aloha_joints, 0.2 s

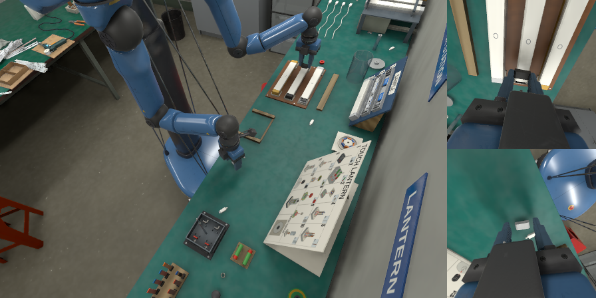R joints -3 -11 121 0 -111 117, 360 -201 37, 0 0 -100, -91 41 0, 48. L joints 28 7 109 1 -114 -120, 424 397 73, 3 0 -100, -100 4 -3, 32. Torso joints 599. Base. Camera 670 -611 908, -36 42 -83, 86 49 -12
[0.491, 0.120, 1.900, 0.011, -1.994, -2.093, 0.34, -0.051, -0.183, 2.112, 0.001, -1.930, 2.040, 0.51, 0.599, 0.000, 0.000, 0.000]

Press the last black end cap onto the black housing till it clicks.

[0.579, 0.180, 1.799, 0.000, -1.976, -2.160, 0.25, -0.051, -0.183, 2.112, 0.000, -1.930, 2.040, 0.51, 0.599, 0.000, 0.000, 0.000]
